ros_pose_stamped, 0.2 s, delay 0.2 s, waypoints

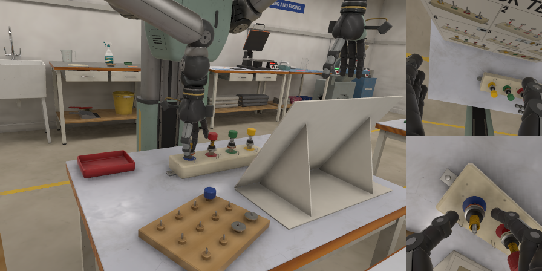R 386 -227 71, 0 0 -100, -59 81 0, 43, tips 0 -31 145, 23 104 128, 0 30 147, -23 104 128. L 620 94 312, 0 0 -100, 0 -100 0, 126, tips 0 76 145, 23 -74 147, 0 -74 147, -23 -74 147. Base. Camera 982 -713 357, -71 63 -30, 65 76 7
right_pose: {position: {x: 0.3856, y: -0.2270, z: 0.0710}, orientation: {x: -0.308, y: 0.951, z: 0.001, w: 0.001}}
right_gripper: {position: 0.0433}
right_thumb: {thumb_x: 0.0000, thumb_y: -0.0309, thumb_z: 0.1449}
right_index: {index_x: 0.0230, index_y: 0.1035, index_z: 0.1283}
right_middle: {middle_x: 0.0000, middle_y: 0.0301, middle_z: 0.1469}
right_ring: {ring_x: -0.0230, ring_y: 0.1035, ring_z: 0.1283}
left_pose: {position: {x: 0.6202, y: 0.0935, z: 0.3122}, orientation: {x: -1.000, y: 0.000, z: 0.001, w: 0.001}}
left_gripper: {position: 0.1261}
left_thumb: {thumb_x: 0.0000, thumb_y: 0.0757, thumb_z: 0.1449}
left_index: {index_x: 0.0230, index_y: -0.0741, index_z: 0.1465}
left_middle: {middle_x: 0.0000, middle_y: -0.0741, middle_z: 0.1465}
left_ring: {ring_x: -0.0230, ring_y: -0.0741, ring_z: 0.1465}
base: {forward: 0.0000, left: 0.0000, turn_left: 0.000}

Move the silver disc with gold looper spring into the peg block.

right_pose: {position: {x: 0.3854, y: -0.2269, z: 0.0704}, orientation: {x: -0.308, y: 0.951, z: 0.002, w: 0.001}}
right_gripper: {position: 0.0228}
right_thumb: {thumb_x: 0.0000, thumb_y: -0.0209, thumb_z: 0.1449}
right_index: {index_x: 0.0230, index_y: 0.1038, index_z: 0.1285}
right_middle: {middle_x: 0.0000, middle_y: 0.0191, middle_z: 0.1469}
right_ring: {ring_x: -0.0230, ring_y: 0.1038, ring_z: 0.1285}
left_pose: {position: {x: 0.6203, y: 0.0939, z: 0.3122}, orientation: {x: -1.000, y: 0.000, z: 0.001, w: 0.001}}
base: {forward: 0.0004, left: -0.0003, turn_left: 0.000}
